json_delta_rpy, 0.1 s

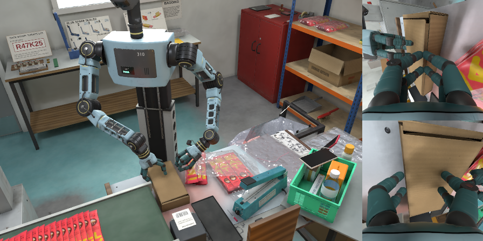R 330 117 60, -1 35 -94, -60 75 28, 70, tips 18 -43 131, 19 43 131, -19 41 131, -19 -44 131. L 262 218 74, 47 -68 -56, -33 46 -83, 0, tips 18 6 132, 19 -6 130, -19 -3 130, -19 9 132. Base. Camera 1362 506 1114, -81 -19 -56, -20 98 -5

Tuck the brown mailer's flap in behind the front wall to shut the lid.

{"right": {"position": {"x": -0.5, "y": 1.0, "z": -0.6}, "rotation": {"roll": -0.7, "pitch": -0.8, "yaw": -0.1}}, "left": {"position": {"x": 0.0, "y": 0.0, "z": 3.2}, "rotation": {"roll": 2.3, "pitch": 1.2, "yaw": 0.0}}}
